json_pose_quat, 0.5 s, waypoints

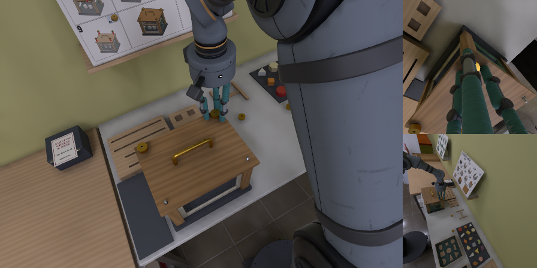R 530 100 212, 0 0 -100, -16 -99 1, 34. Base. Camera 192 273 670, 53 -19 -82, -46 -89 -9
{"arm": {"position": [0.530, 0.100, 0.212], "rotation": [0.002, 0.997, -0.079, -0.001], "gripper": 0.034}, "base": [0.000, 0.000, 0.000]}

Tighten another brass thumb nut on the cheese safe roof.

{"arm": {"rotation": [0.000, 0.880, 0.475, -0.002]}}
